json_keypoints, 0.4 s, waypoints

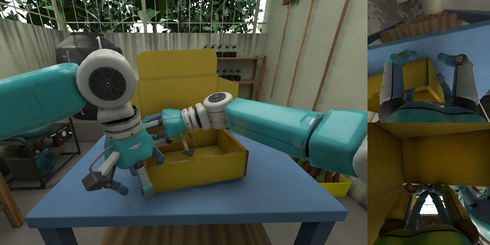R 538 116 91, -1 95 -31, -71 21 67, 6, tips 0 -10 124, 5 0 122, 0 10 124, -8 0 123. L 433 89 41, 16 -6 -99, -55 82 -14, 51, tips 0 32 123, 37 0 123, 0 -33 123, -33 0 123. Base. Head 0 22. Camera 167 -1 278, 93 0 -37, 0 -100 0
{"right": {"points": [539.9, 1.7, 128.2, 547.7, 112.8, 81.6, 528.9, 118.4, 99.4], "thumb": [0.0, -9.8, 123.5], "index": [5.4, 0.0, 122.3], "middle": [0.0, 10.1, 124.0], "ring": [-8.4, 0.0, 123.5]}, "left": {"points": [413.3, 96.9, 158.9, 412.8, 118.8, 35.6, 452.2, 60.1, 45.8], "thumb": [0.0, 32.0, 123.3], "index": [36.5, 0.0, 123.2], "middle": [0.0, -32.8, 123.4], "ring": [-33.2, 0.0, 123.2]}, "base": [0.0, 0.0, 0.000], "head": [0.001, 0.385]}

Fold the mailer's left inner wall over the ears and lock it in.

{"right": {"points": [539.5, 1.7, 122.6, 546.4, 112.9, 76.7, 530.5, 117.8, 91.8], "thumb": [0.0, -8.1, 123.5], "index": [43.5, 0.0, 130.0], "middle": [0.0, 7.9, 123.7], "ring": [-8.6, 0.0, 123.0]}, "left": {"points": [416.1, 95.7, 157.9, 414.0, 117.3, 34.6, 456.1, 61.1, 44.5], "thumb": [0.0, 32.4, 123.2], "index": [33.2, 0.0, 123.2], "middle": [0.0, -32.4, 123.4], "ring": [-32.7, 0.0, 123.3]}, "head": [-0.002, 0.386]}
